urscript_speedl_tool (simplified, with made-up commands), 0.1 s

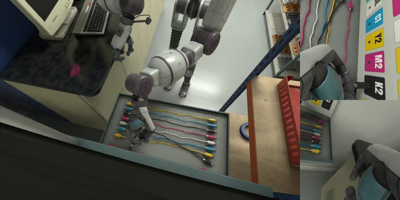R -176 585 574, -2 100 3, -70 0 -71, 6, tips 24 39 133, 27 77 135, 8 54 93. L -123 636 131, -60 43 -67, -70 -70 18, 0, tips 27 -48 133, 28 -65 136, 9 -56 78. Base. Camera 1539, -7 88 46, 100 7 0

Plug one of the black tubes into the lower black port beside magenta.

right: speedl(in_tool([0.000, 0.000, 0.000, 0.00, 0.00, 0.00]), a=5)
right: rq_move(241)
right: set_thumb([0.000, 0.000, 0.000])
right: set_index([0.000, 0.000, 0.000])
right: set_middle([0.000, 0.000, 0.000])
left: speedl(in_tool([0.012, -0.001, 0.017, 0.00, 0.00, 0.00]), a=5)
left: rq_move(255)
left: set_thumb([0.000, 0.000, 0.000])
left: set_index([0.000, 0.000, 0.000])
left: set_middle([0.000, 0.000, 0.000])
set_base([0.000, 0.000, 0.00])
